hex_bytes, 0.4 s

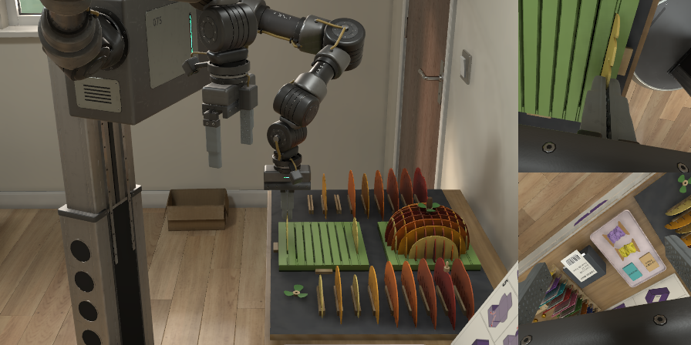R -54 439 1157, 0 100 0, 42 0 91, 110. L 57 775 1587, 0 100 1, -100 0 2, 1. Base. Camera 888, -1 39 92, 100 2 0

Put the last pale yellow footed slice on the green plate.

8008008008008008000007FD7FD849800800800FFB800800800
